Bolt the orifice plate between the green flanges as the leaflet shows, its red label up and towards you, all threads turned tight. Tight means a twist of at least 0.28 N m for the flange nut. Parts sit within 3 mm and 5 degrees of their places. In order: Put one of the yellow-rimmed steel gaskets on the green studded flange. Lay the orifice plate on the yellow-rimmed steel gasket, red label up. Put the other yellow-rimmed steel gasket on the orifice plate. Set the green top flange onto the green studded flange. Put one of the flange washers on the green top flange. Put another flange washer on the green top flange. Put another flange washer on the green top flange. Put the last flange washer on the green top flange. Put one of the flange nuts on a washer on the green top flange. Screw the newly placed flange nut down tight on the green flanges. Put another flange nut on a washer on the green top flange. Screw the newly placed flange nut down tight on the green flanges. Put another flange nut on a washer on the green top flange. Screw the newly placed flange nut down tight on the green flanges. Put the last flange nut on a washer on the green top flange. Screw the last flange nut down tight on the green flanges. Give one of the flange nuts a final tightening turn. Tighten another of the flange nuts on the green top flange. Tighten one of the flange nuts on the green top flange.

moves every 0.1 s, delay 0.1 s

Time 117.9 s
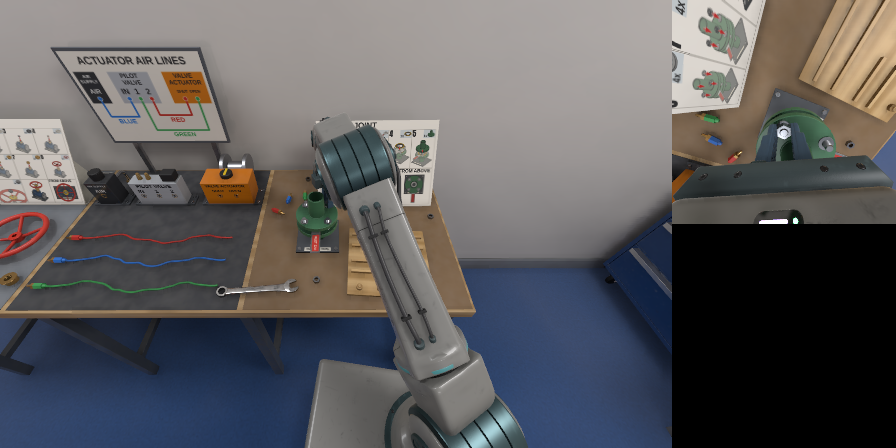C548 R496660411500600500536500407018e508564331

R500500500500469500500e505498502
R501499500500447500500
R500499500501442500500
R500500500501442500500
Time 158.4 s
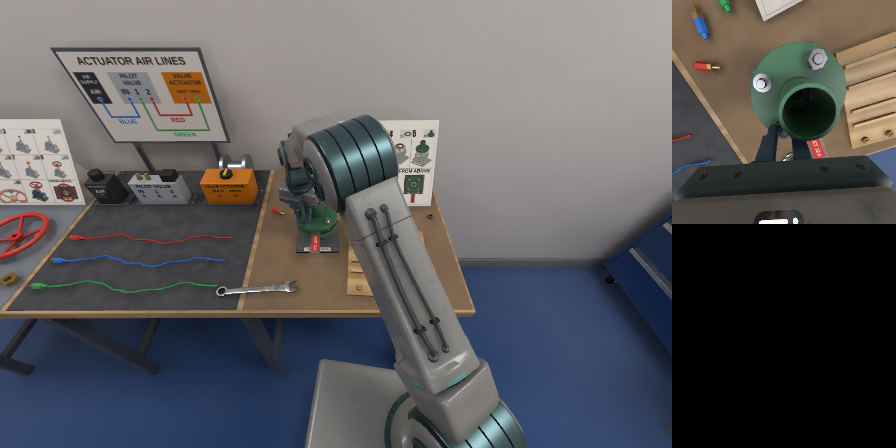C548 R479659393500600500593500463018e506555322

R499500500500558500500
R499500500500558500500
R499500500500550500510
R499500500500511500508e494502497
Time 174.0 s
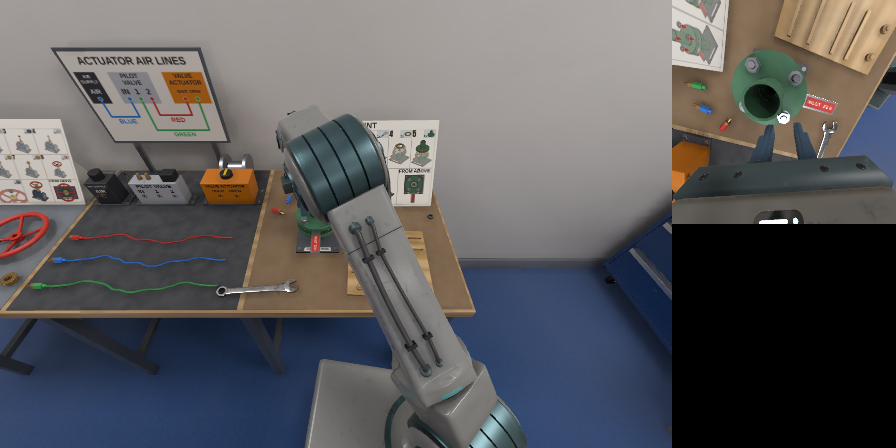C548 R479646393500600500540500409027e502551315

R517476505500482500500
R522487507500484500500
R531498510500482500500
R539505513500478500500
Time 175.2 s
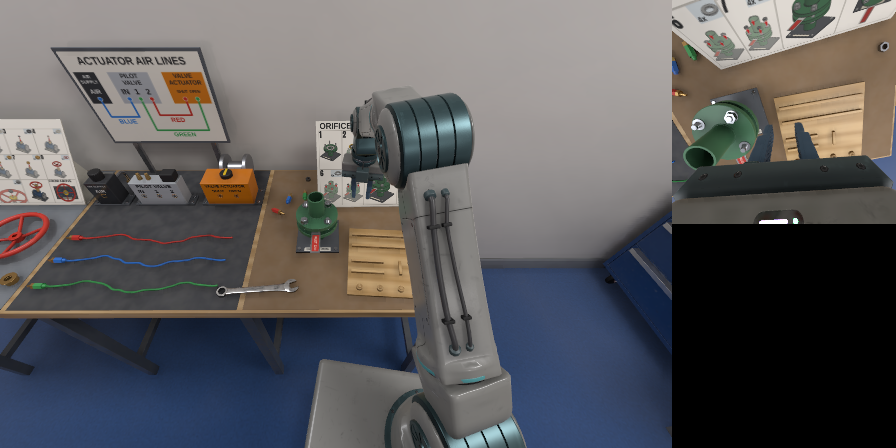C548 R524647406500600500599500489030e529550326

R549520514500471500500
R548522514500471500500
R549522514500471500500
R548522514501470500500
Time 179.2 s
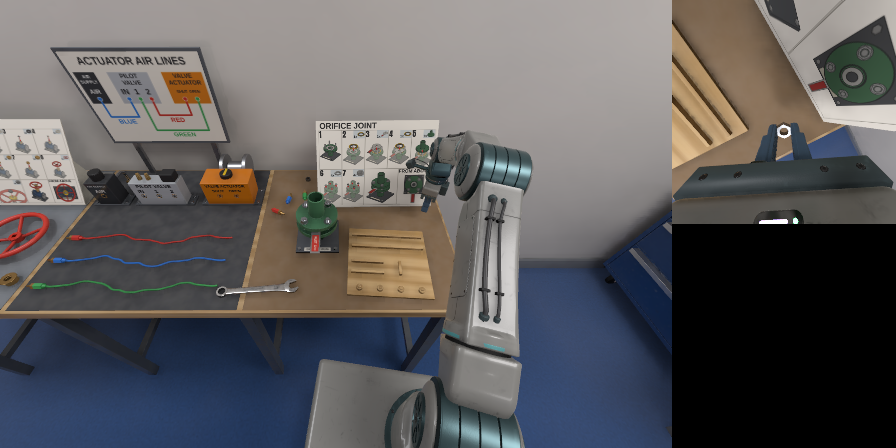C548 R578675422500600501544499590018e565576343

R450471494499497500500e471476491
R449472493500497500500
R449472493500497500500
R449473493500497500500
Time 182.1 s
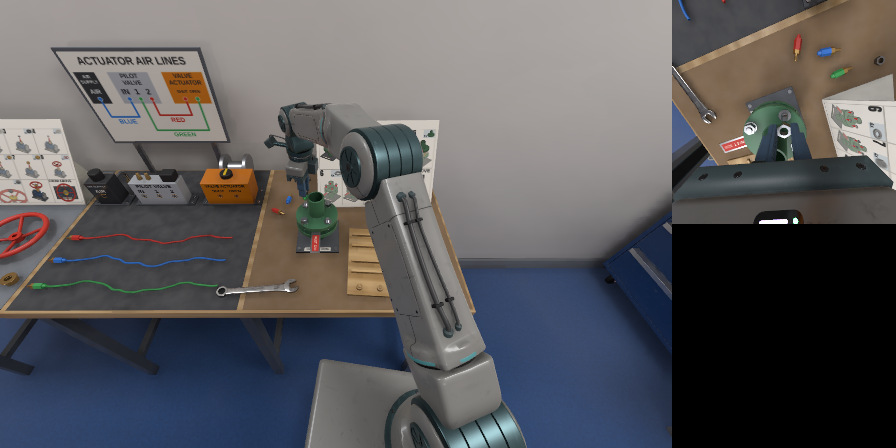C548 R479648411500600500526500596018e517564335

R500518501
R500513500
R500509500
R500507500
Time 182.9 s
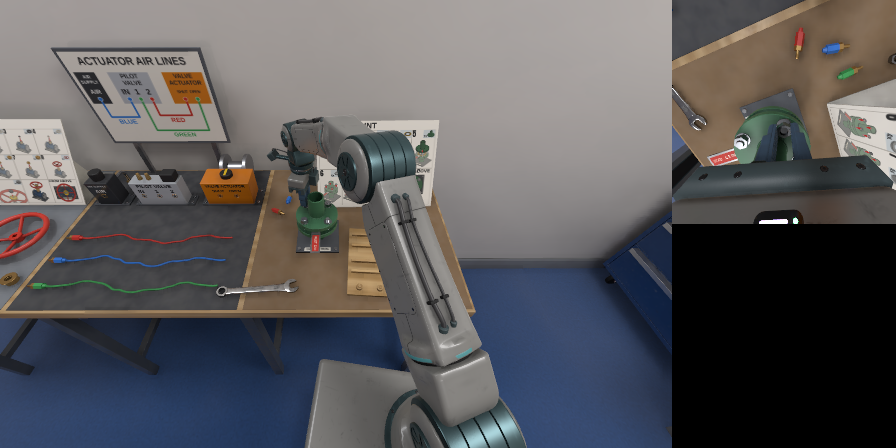C548 R479658411500600500526500597018e516568337

R500502500500521500500
R500502500500542500500
R500502500500552500500
R500502500499553500500
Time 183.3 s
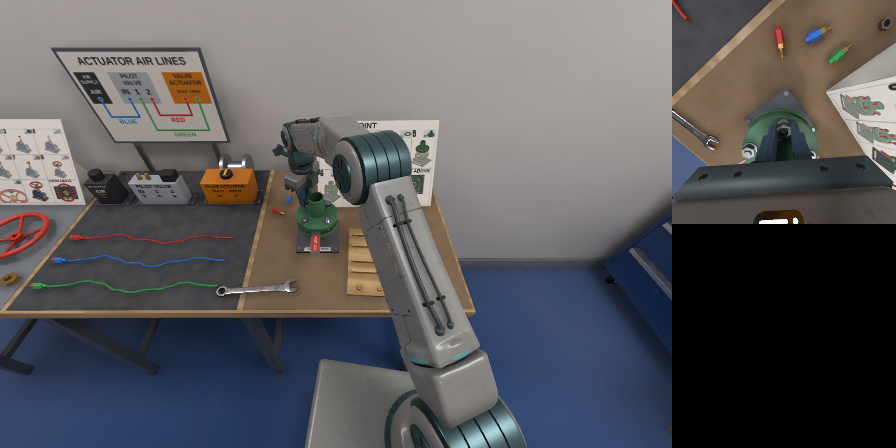C548 R479658411500600500560500580018e514567336

R500502500499554500500
R500502500500547500510
R500502500500510500508
R500500500500469500500
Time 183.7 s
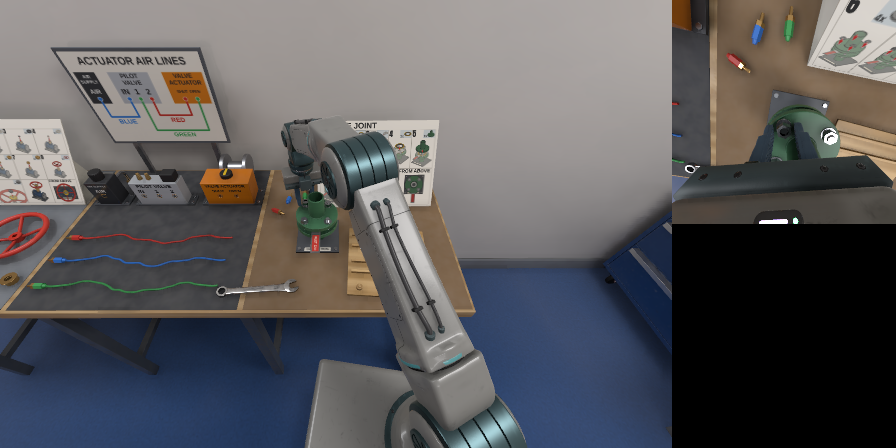C548 R478658411500600500597500526028e510567334

R502499500500447500500
R501499500500442500500
R500499500500442500500
R500500500500450500474
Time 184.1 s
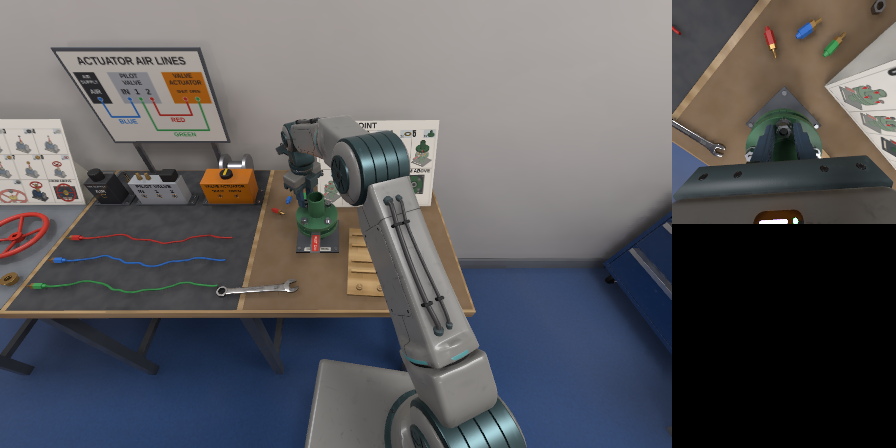C548 R479658411500600500554500584026e514567336

R500500500500488501500
R501500500500531500500e491498495
R501500500500554500500
R501500500500558500500
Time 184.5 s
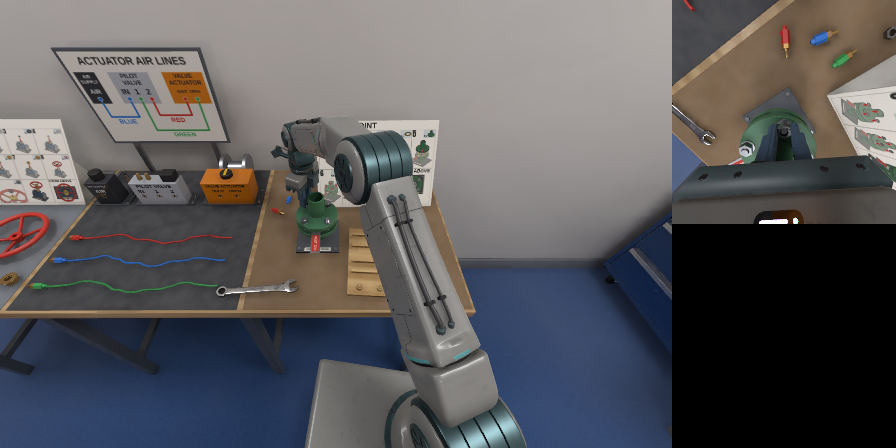C548 R479658411500600500554500584018e515567337

R501500500500558500500
R501500500499550500510
R500500500500512500508
R500500500500470500500
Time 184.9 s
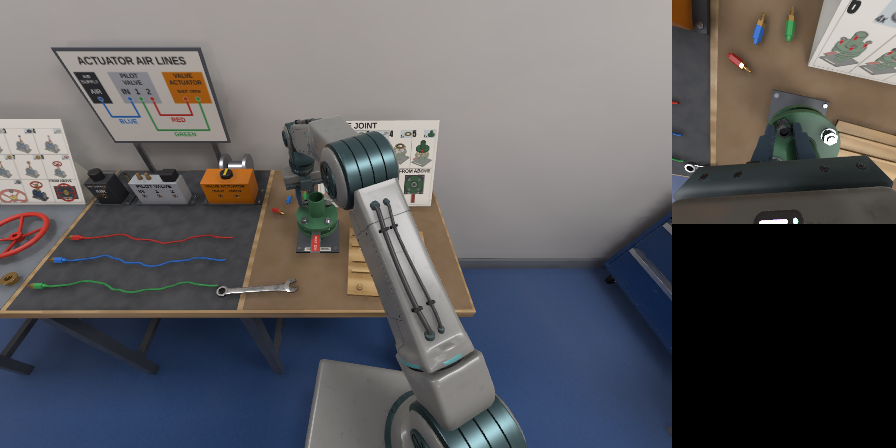C548 R479658411500600500597500526028e510567334

R500500500500447500500
R501500500500442500500
R501500500501442500500
R500499499501449500474
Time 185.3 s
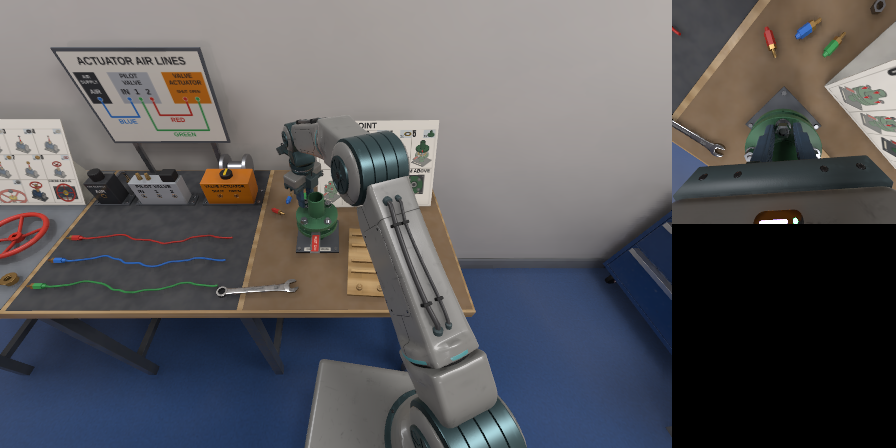C548 R479658411500600500554500584026e514567336

R500499500500488500500
R500500500500531500500
R500500500500554500500
R500500501500558500500
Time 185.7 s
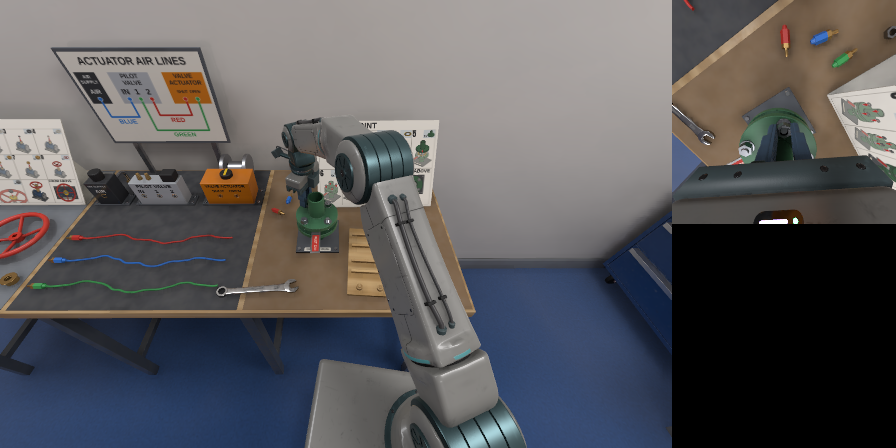C548 R479658411500600500554500584018e515567337

R500500501499558500500
R500500501499551500510
R500500501500512500508
R500500500500469500500
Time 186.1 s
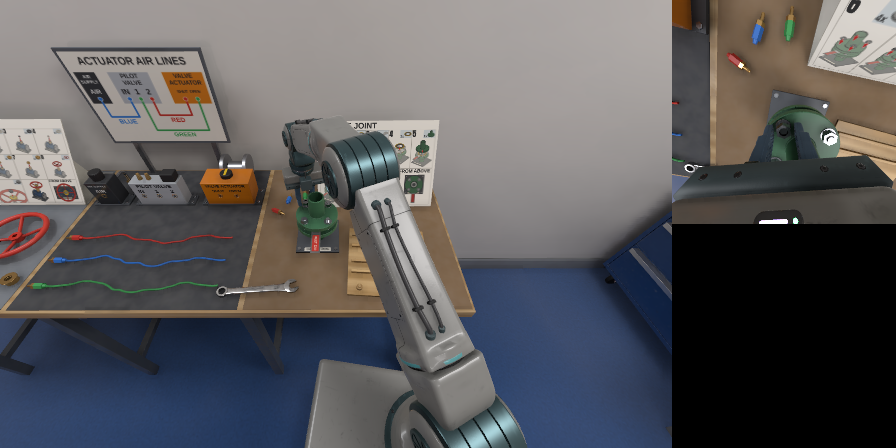C548 R479658411500600500597500526028e510567334

R501499500500447500500
R501499500500442500500
R500500500501442500500
R500500500501450500474
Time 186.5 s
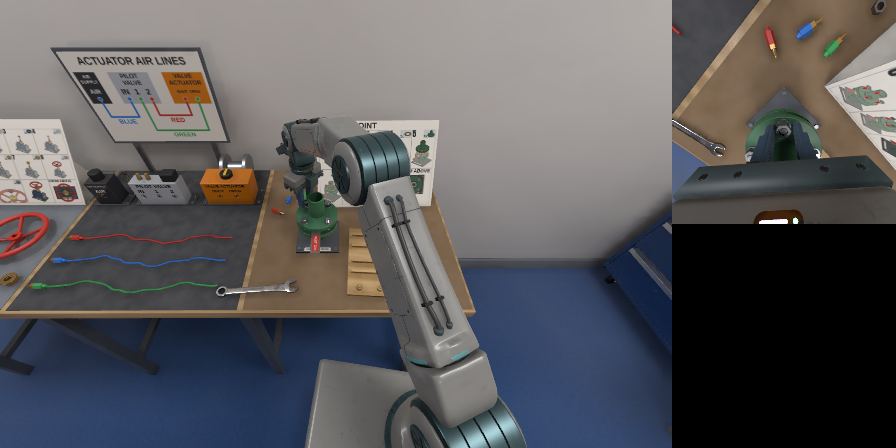C548 R479658411500600500554500584026e514568336

R500500500500489500500
R500500500500531500500
R500500500500553500500e485498493
R500500500500558500500
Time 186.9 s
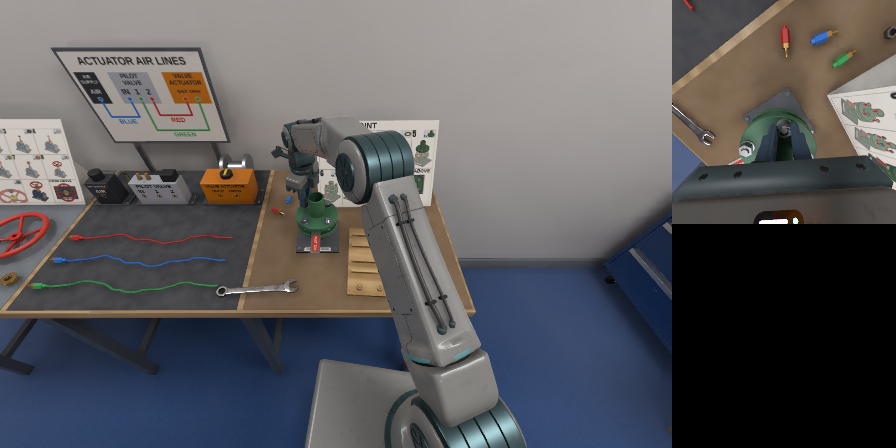C548 R479658411500600500554500584018e515567337

R500500500500559500500
R500500500499551500510
R500500500500511500508
R501500500500469500500
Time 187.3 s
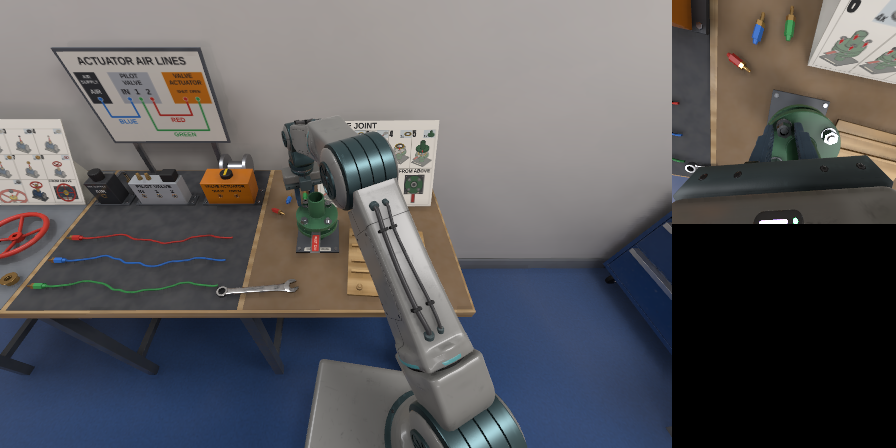C548 R479658411500600500597500526028e510567334

R501500500500447500500
R501500500500442500500
R500500500500442500500
R500499500500450500474
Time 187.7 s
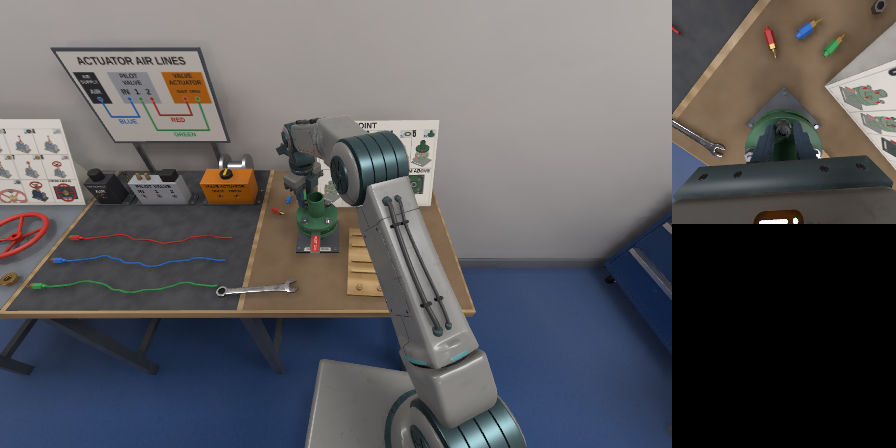C548 R479659411500600500554500584026e514567336

R500500500500488500500
R500500500500531500500
R500500500500554500500
R500500500500558500500
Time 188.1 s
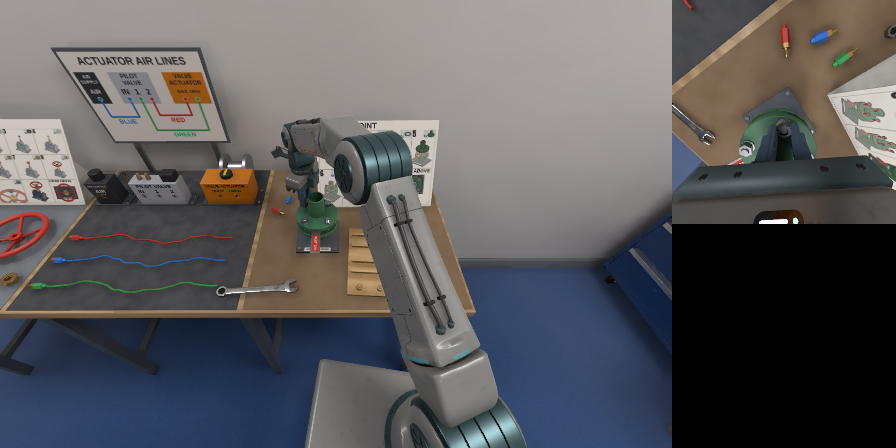C548 R479658411500600500555500584018e515568337

R500500501500558500500
R500500501500550500510
R500500501500512500508
R500500500500469500500
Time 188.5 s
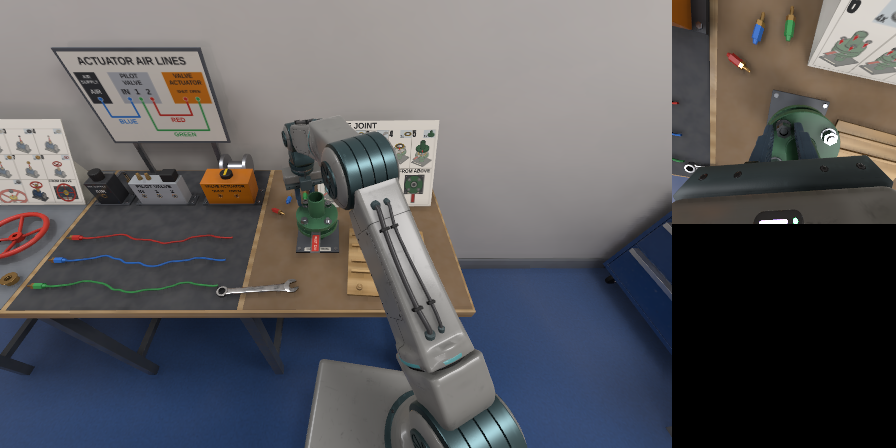C548 R479658411500600500597500526028e510567334

R501500500500447500500
R501500500501442500500
R500500500501442500500
R500499500500446500500
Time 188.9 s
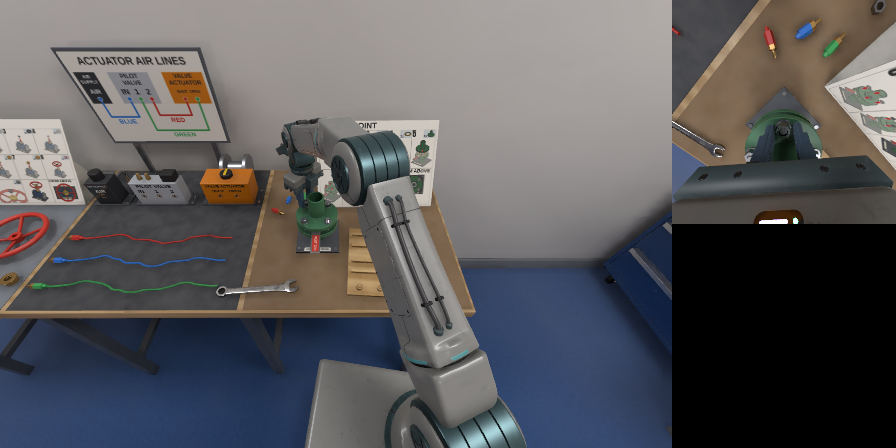C548 R479659411500600500554500584026e514568336

R500500499500465500500
hold
R500500500500498500500
hold
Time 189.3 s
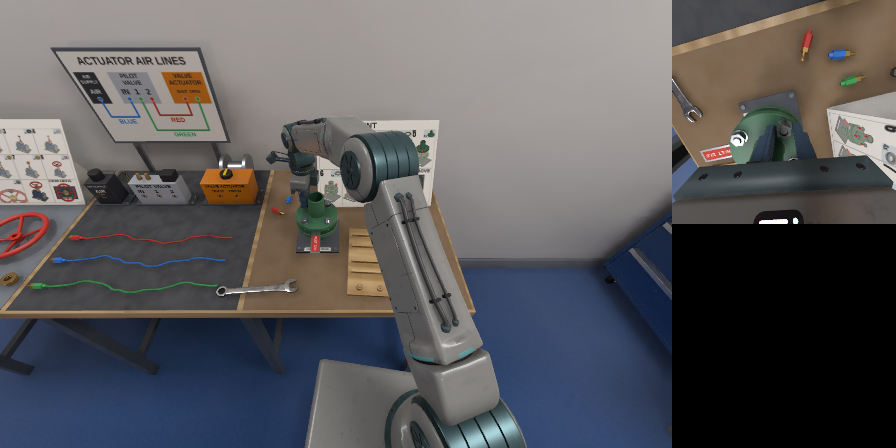C548 R479659411500600500516500599026e517568338

hold
R500500500500523500474
R500500499500547500500
R500500500500557500500
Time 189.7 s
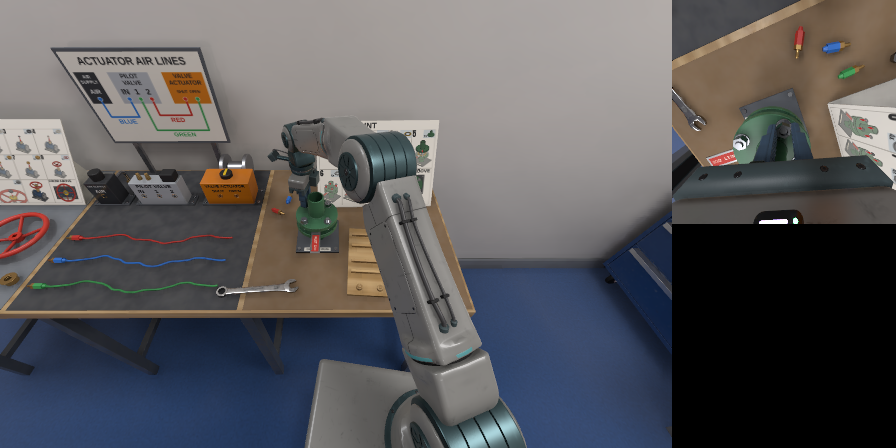C548 R479659411500600500536500593019e516568338

R500500500500558500500e484499493
R500500500500558500500
R500500500500550500508
R500499500500511500500
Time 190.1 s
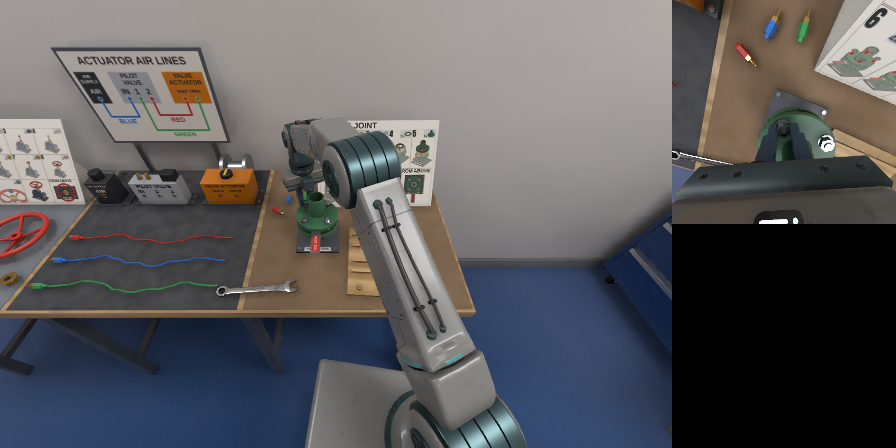C548 R479659411500600500593500536018e511567335

R500499501500469500500
R501500500500447500500
R501500500500442500500
R500500500500442500500
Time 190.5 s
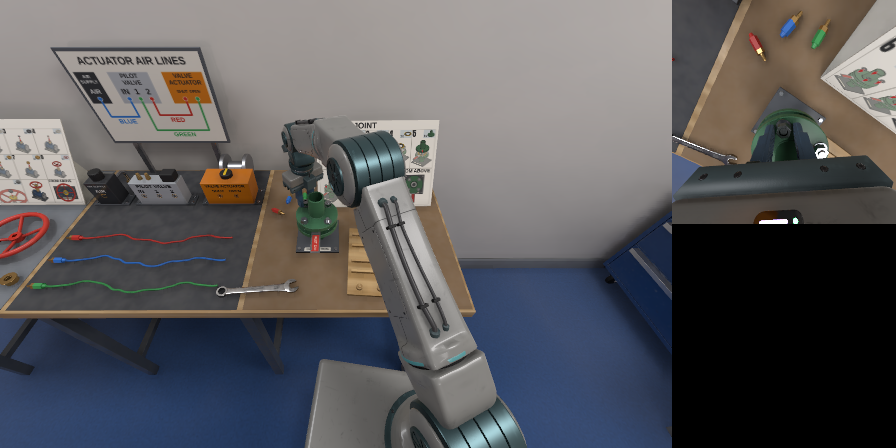C548 R479659411500600500571500571026e512567335

R500500500500450500474
R500500500500489500500
R501500500500531500500
R500500500500553500500
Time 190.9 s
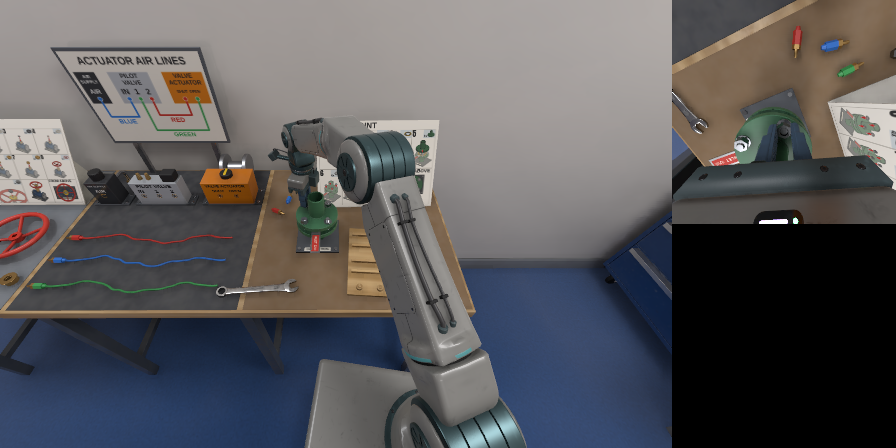C548 R479659411500600500537500593018e516568337

R500500500500558500500
R500500500500558500500
R500500500500550500510
R500500500500512500508
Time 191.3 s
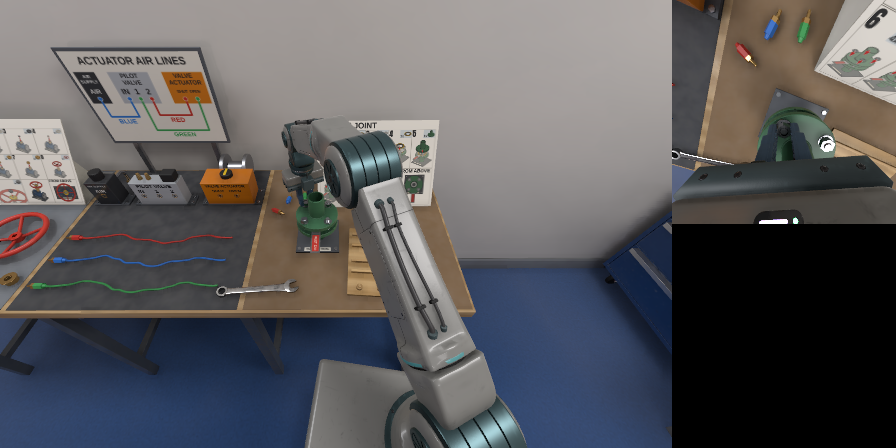C548 R479659411500600500593500536018e511567335

R501500500500469500500
R502500500500446500500
R501500500500442500500
R499500500500442500500
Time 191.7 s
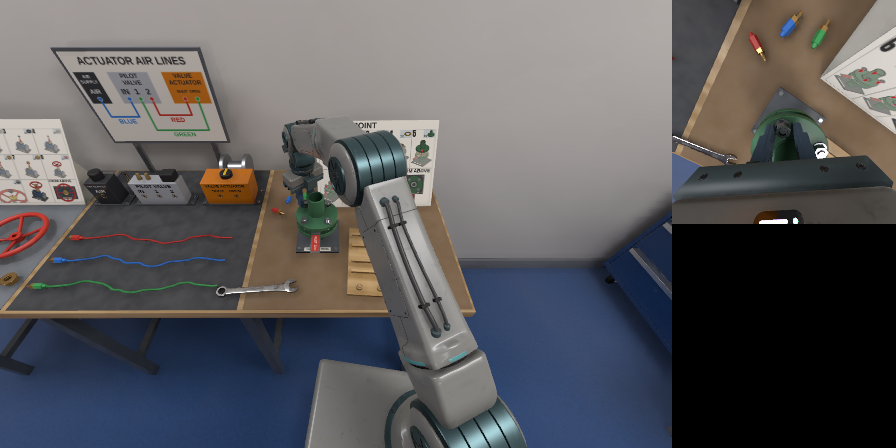C548 R479659411500600500570500571026e513567335

R500499500500450500474
R500499500500489500500
R500500500500531500500
R500500500500553500500e485498493
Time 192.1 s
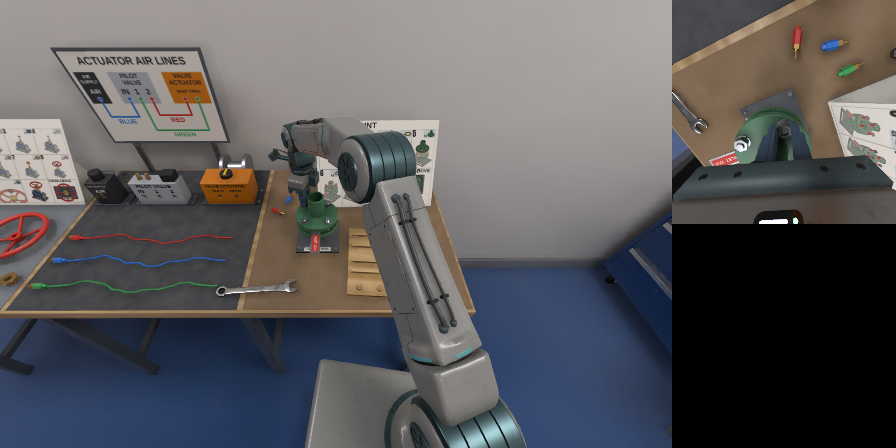C548 R479659411500600500537500593018e516568337

R500500500500558500500
R500500500500558500500
R500500501500550500510
R500500501500512500508
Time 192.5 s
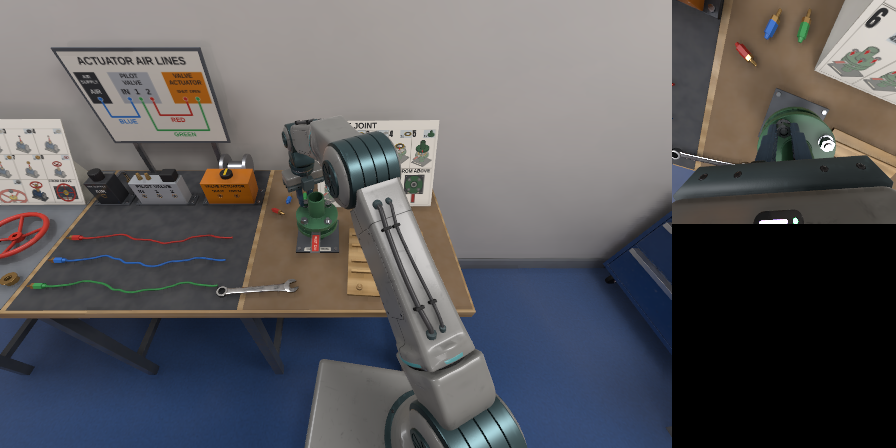C548 R479659411500600500593500537018e511567335

R500500500500469500500
R501500500500447500500
R501499500500442500500
R500500500500442500500
